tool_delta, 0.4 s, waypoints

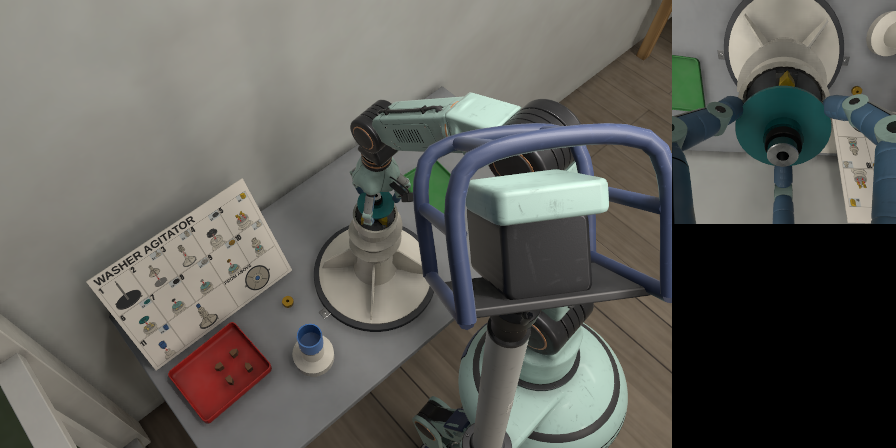R 30 1130 740, -1 100 1, -98 -1 -21, 73, tips 0 -45 146, 39 21 147, -38 21 147. Base. Camera 1463, -4 85 52, 100 5 0

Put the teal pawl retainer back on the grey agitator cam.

R500500511500500500485t500508499i490493498m510493498
